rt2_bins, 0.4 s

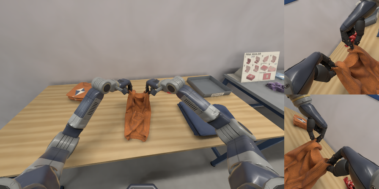R 633 -43 977, 30 21 -93, 76 54 36, 0, tips 15 36 125, 24 50 126, 7 52 126, -10 43 56, -22 42 51. L 638 92 976, 31 -17 -94, -82 44 -35, 0, tips 17 -40 124, 25 -55 125, 6 -47 124, -10 -43 56, -22 -42 51. Base. Head 0 40. Camera 119 0 1386, 76 0 -65, 0 -100 0

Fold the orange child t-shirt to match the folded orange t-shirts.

0 124 129 130 130 127 127 255 128 128 128 128 128 128 128 128 128 128 128 128 128 128 128 123 128 130 127 126 128 255 128 128 128 128 128 128 128 128 128 128 128 128 128 128 128 128 128 128 128 128
